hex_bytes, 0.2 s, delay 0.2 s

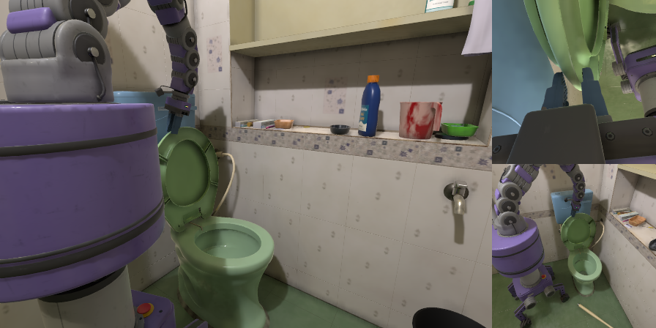R -300 115 983, -30 95 -5, 79 22 -57, 22. Base. Camera 930, 0 26 97, 100 0 0

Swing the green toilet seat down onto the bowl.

7F3A0F7A88188047F6C99800800800
